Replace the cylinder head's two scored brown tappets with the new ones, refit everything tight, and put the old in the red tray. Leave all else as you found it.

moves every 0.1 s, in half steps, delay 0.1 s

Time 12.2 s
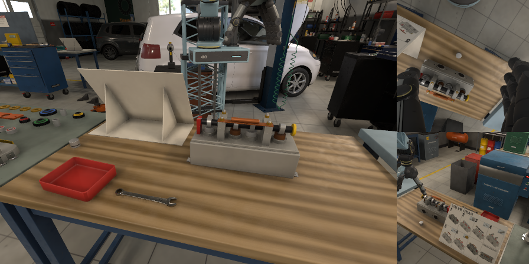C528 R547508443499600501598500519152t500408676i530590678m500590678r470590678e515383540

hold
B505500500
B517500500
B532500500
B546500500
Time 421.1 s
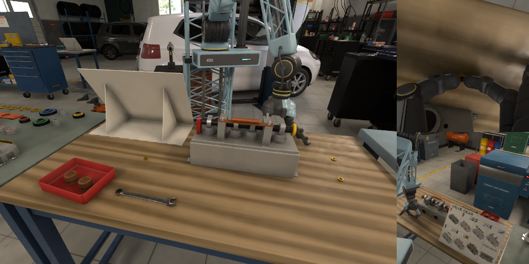C528 R572597415499600499600501494006t500483658i530616664m500512660r470619661e537423450

R500470500t500505497i500502498m500492496r500495504
R500474500t500506497i500502498m500491496r500495503
R500486500
Rt500507496i500504497m500490494r500497502
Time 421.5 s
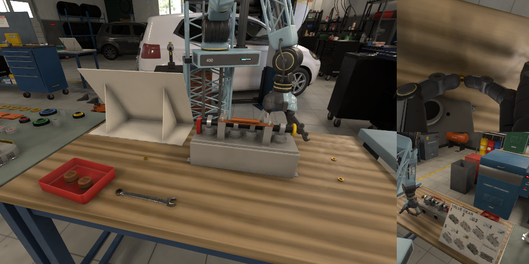C528 R572592415499600499600501494006t500483658i530612667m500512660r470613666e534419453

Rt500508496i500504497m500489494r500498502
Ri500503497m500488493r500497502
R500496500
R500482500t500509495i500502499m500486493r500497502
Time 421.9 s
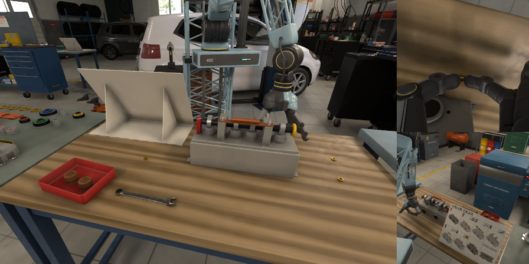C528 R572591415499600499600501494005t500483658i530613667m500512660r470610668e534419453

R499466498500498500500t500510494i500503498m500486492r500497502
R496452495500496500500m500485491r500497502
R495448494500492500500t500511494i500500499m500484491r500497502
R492448491501488502500t500511493i500499501m500483490r500497502
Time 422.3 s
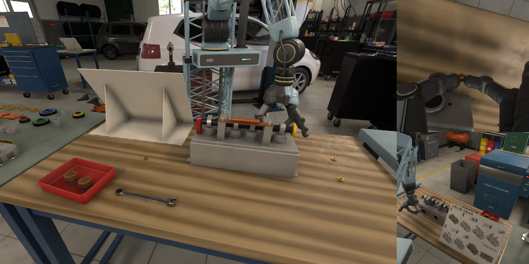C528 R572585414499600499600501495005t500483658i530613667m500512660r470606671e531415456

R491450489501484502500t500512493i500498501r500497501
R488450484500482500500i500494504m500482489r500498501
R486452480500478500500t500513492i500495503m500481488r500497501e452486515
R485456479500476500500i500495503r500497502e451490510
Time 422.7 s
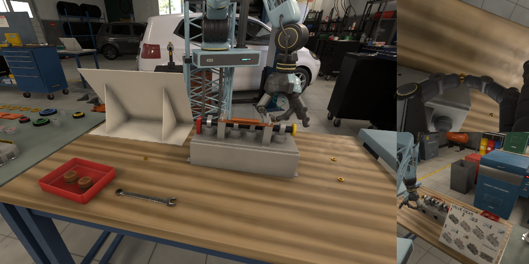C528 R570574412499600499600501506005t500484658i530610668m500512660r470602673e525410461

R482458476502472499500i500495503m500480487r500496502e455492509
R479458473500468500500e458494510
R477460470500464500500t500514491i500495502m500479487r500497501e454498508
R475462468500460500500
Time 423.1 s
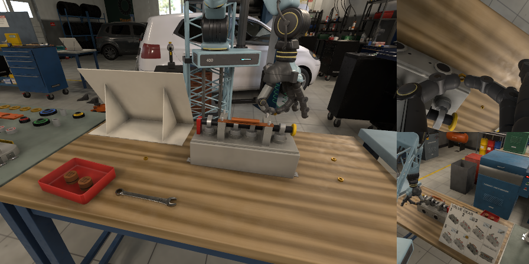C528 R566565407499600499597501526005t500484658i530604672m500512660r470599675e515408463

R473462462500456500500i500496502r500497501
R469458455500446500500i500494503m500478486
R464454449500438500500
R463458450500440500500
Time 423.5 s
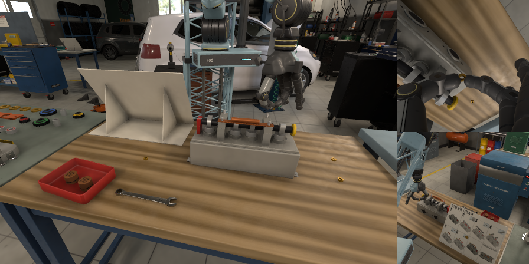C528 R562558401500600499586501551005t500484659i530600674m500512660r470596676e505408464

R468468456500448500500
R476482466500460500500
R484494475498470501500
R488506484498480501500
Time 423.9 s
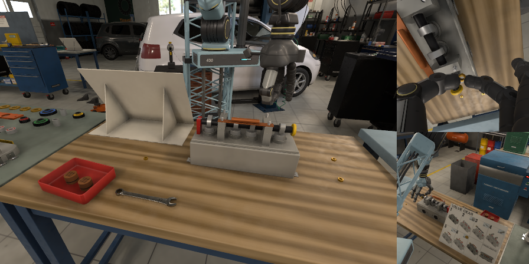C528 R554550390501600499557500582005t500484659i530595676m500512660r470595676e495412463

R495512491500488500500
R497510497500496500500
hold
R501500502
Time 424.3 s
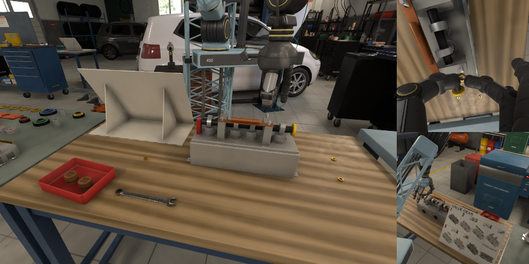C528 R553552388500600499548500588005t500484659i530595676m500512660r470595676e493414461

hold
hold
hold
R500508500
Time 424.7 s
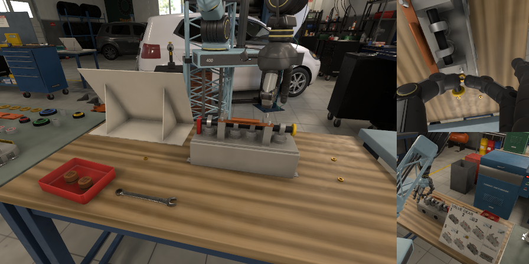C528 R553552388500600499548501588005t500484659i530595676m500512660r470595676e493414461

R500516500
R502520499
R502518499500498500500
R500514500498486501500
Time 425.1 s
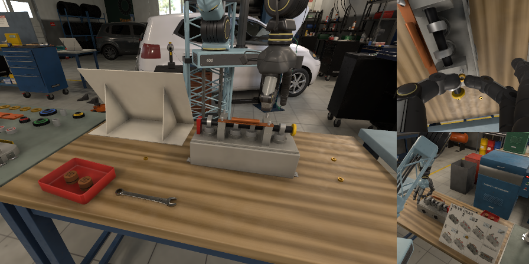C528 R553554388500600499548501588005t500484659i530595676m500512660r470595676e493415460

R498510501498474501500
R498506501500468500500
R500506500500468500500
R500504500500480500500
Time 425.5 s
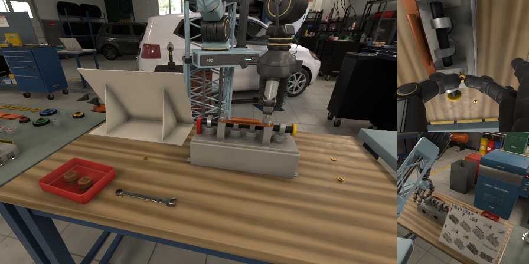C528 R553557388500600499534501594005t500484659i530595676m500512660r470595676e492417458

hold
hold
R500500500
R500502500500500500500
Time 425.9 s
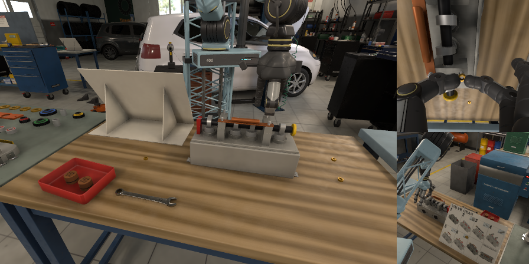C528 R553557388500600499526501597005t500484659i530595676m500512660r470595676e491418458

R500504500
R500506500
R500508500
R500508500
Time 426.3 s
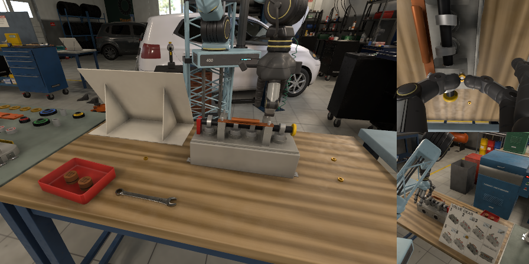C528 R553558388500600499526501597005t500484659i530595676m500512660r470595676e491419457

R500506500500504500500
R500502500500508500500
R500502500500518500500
R500504500500526500500e507498499
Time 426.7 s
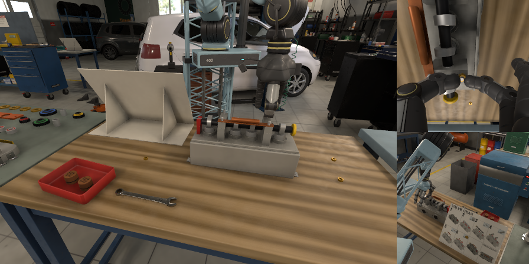C528 R553559388500600499528501596005t500484659i530595676m500512661r470595676e491419457

R500504500500540500500
R500504500502554499500
R500504500502570499500
R502504499502580499500
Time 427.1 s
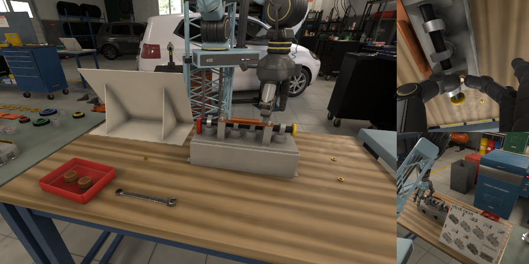C528 R553559388500600499553501585005t500484658i530595676m500512661r470595676e494417458

R500504500501586502500
R500504500501588502500
R499504498500588500500
R499504498502588499500
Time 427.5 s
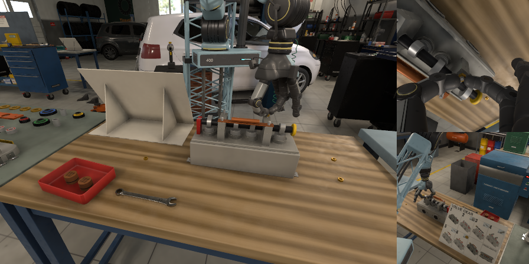C528 R553559388499600499588501548005t500484658i530595676m500512661r470595676e503413459

R499504498502588499500e535490504
R499504498500588500500
R499504498500588500500
R499504498500588500500
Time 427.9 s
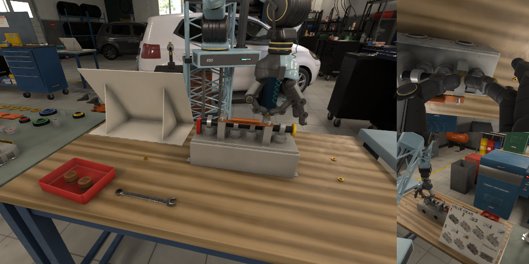C528 R553559388499600500598501480005t500484658i530595676m500512661r470595676e511410461

R499504498502588499500
R499504498500586500500
R497504500500586500500
R497504500500588500500
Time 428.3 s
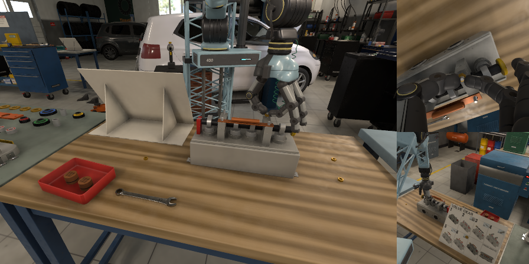C528 R553559387499600501568501427005t500484658i530595676m500512661r470595676e520408462

R497504500502588499500e532496504
R497504500502588499500
R498504501500588500500
R498504501500582500500
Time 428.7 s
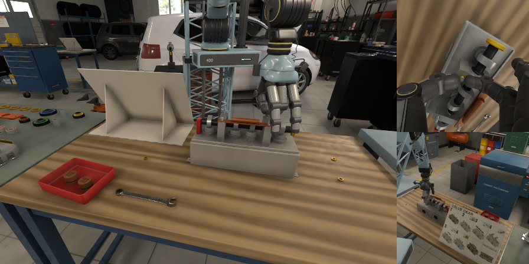C528 R552559387500600501513501401005t500484658i530595676m500512661r470595676e527407464

R498504501500552500500
R500504500500522500500
hold
hold
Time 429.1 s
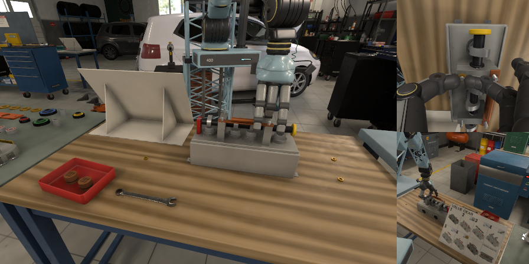C528 R552559388500600501475501403005t500484658i530595676m500512661r470595676e532406465

R500504500500498500500t500511493m500484491
Rt500504498m500494497
R500504500500492500500t500499500m500500501
R500504500500482500500m500501500
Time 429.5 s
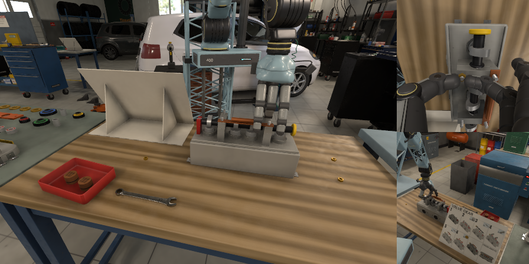C528 R552559388500600501475501403005t500484658i530595676m500512661r470595676e532406465

R500504500500452500500t500499500
R500502500500424500500t500498500m500502500
R500502500500408500500t500496500m500504500
R502502499500404500500t500495500m500505500e453510488
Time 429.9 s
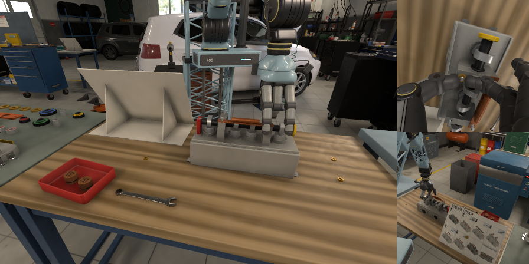C528 R552559387500600501506501400008t500482658i530595676m500513661r470595676e528406464

R502500499498404501500t500497500m500503500
R500498500498404501500t500500499i500512494r500512494
R501500502500404500500t500502500i500519489r500517491
R501500502500406500500t500502500i500522486r500517490
